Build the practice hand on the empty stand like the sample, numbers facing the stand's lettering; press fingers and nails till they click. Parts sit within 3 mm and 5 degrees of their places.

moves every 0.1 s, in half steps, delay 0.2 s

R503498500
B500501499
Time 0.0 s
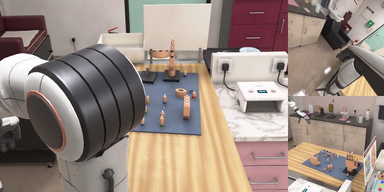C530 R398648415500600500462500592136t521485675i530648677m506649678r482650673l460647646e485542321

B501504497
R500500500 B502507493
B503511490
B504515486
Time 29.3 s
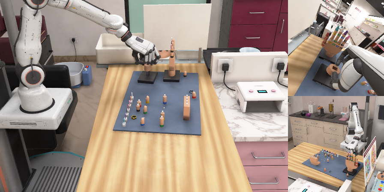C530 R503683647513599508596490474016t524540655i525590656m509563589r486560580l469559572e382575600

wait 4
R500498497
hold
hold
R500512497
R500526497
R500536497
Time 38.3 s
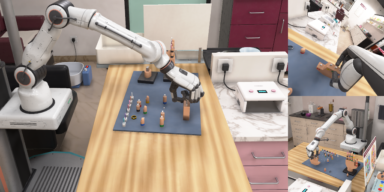C530 R545687550505600499598495481010t524542654i525586656m509562604r486557592l470555584e413589576

R500482500t502516494i503484493m500500495r500500496l501501497
R497470500m500500496r500501496l501501497
R496462501m500500496r500501496l500501497
R491460514m500500496r499501496l500501497
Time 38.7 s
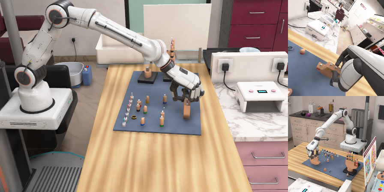C530 R546685550505600499598494481009t525543654i526586657m509561597r486557587l470557578e413589577

R484464533500502500500m500500496r499501496l500501497
R476470554m500501496l500501497
R468472572500502500500r500502498
R461474586500502500500
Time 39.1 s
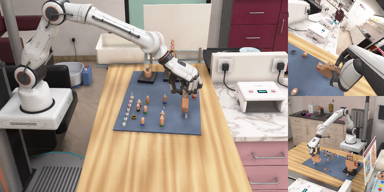C530 R543677555506600499598494481009t525543655i526585657m509562592r486558582l469559574e409586578

R457476593500502500500m500502499r500502498l500501499
R455478597501504501500
R456480598
R456482598501502501500
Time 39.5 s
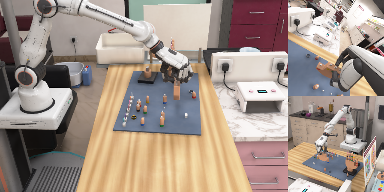C530 R535672574507600499598493479010t525543655i526585657m509564590r486560580l469560572e399580585

R455482597501502501500
R454482598500504503500
R455484600
R456486598501502501500
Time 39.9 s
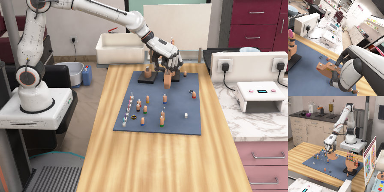C530 R526668596507600499597493477010t525543655i526585657m509564589r486561579l469560572e390577591

R455486600501504501500
R455486597
R456488598501502501500
R457488595501502501500
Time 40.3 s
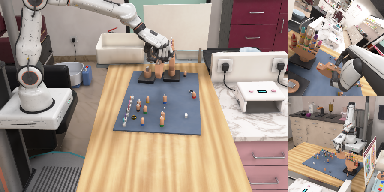C530 R517666618506600498596493474010t525543655i526585657m509564589r486561579l469560572e384575594

R458490591501502501500
R463492582501502501500
R470494565
R478496547503500503500
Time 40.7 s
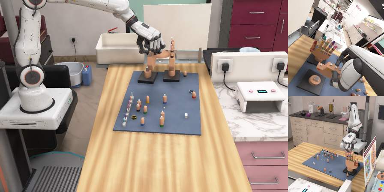C530 R508664639507600498596493472010t525543655i526585657m509564589r486561579l469560572e381575598

R486500529
R492502515501500501500
hold
R497498500
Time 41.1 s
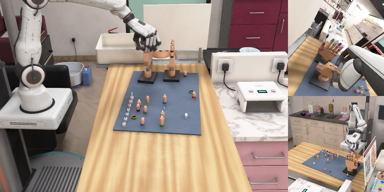C530 R504664648506600498596494471010t525543655i526585657m509564589r486561579l469560572e381575600

hold
hold
R499496499
hold
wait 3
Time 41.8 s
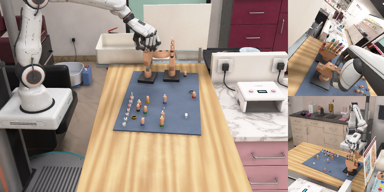C530 R504664649506600498596494471010t525543655i526585657m509564589r486561579l469560572e381575601

hold
R499498496t503517493
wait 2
R497496497
hold
R497498497
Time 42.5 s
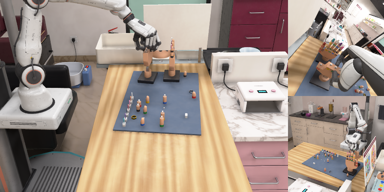C530 R504664649506600499596494471010t525543655i526585657m509564589r486561579l469560572e381575601

R499506499497502500500
R499514499
R499518499
R499514496
R497512497
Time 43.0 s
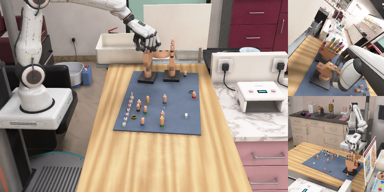C530 R504666649505600497595494470010t525543655i526585657m509564589r486561579l469560572e382575601

R499510499
R499510499
R499508499
R499504499
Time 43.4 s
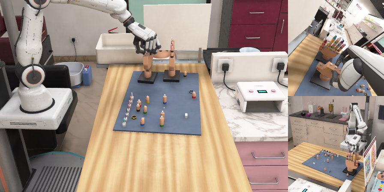C530 R504669649505600497595494471010t525543655i526585657m509564589r486561579l469560572e383576602

hold
hold
hold
hold
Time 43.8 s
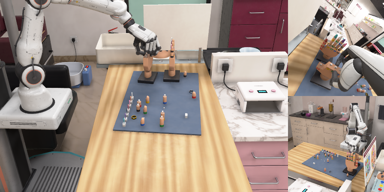C530 R504671649505600497595494471010t525543655i526585657m509564589r486561579l469560572e383576602

hold
hold
R497504497
R497512497
R499514499
R499508499
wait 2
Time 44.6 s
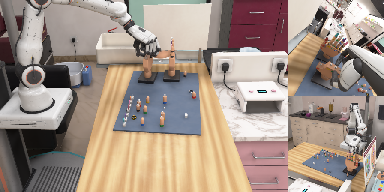C530 R504673649505600497595494471010t525543655i526585657m509564589r486561579l469560572e384576603

Rt501508497i501492496
Rt499500500i500499500
R500496497t500499500i500501500
Rt500498500i500501500
R497490497t500498500i500502500
R497482497t500498500i500503500
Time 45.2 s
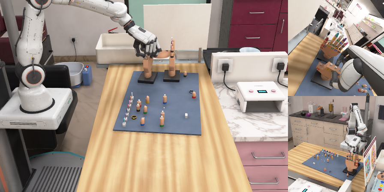C530 R504673649505600497595494471013t525541655i526587657m509564589r486561579l469560572e384576603

R499472496t499493500i499510499m500498506r500500504l501497503
R498470489t499494500i498509499m500499508r500498505l500498504
R493478471500498500500t499498500m500500508r500497510l501497508
R491492451500496500500m500500508l500499505
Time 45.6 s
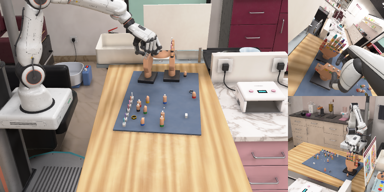C530 R504669648506600497595494471021t525536655i525594657m509563593r486560582l469558574e383576602

R490504429501494501500m499499507r500500505
R486506416501494501500m499499505r500500503l501500502
R484508404501494501500r500500503l501500502
R483512400500492503500m500500501l501500502
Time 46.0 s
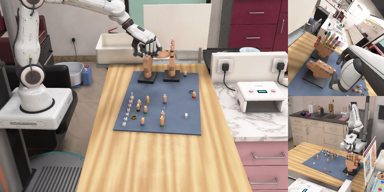C530 R502669636505600498596495474023t524536655i524598656m509562603r486558590l469556580e378574597

R484514396500492503500r500500502l500500502
R484514399501492501500
R484516399501492501500m500500501l500499502
R484518399500492503500
